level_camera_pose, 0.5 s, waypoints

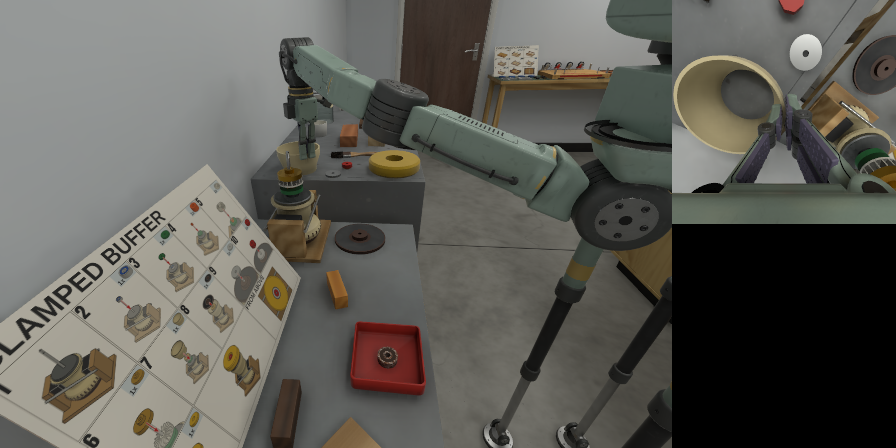R -95 298 877, 0 100 -1, 45 -1 -89, 3. Camera 470, -2 52 85, 100 4 0
R476574469500600499545499411003

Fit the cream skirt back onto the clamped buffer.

R477547456500600499545499411000
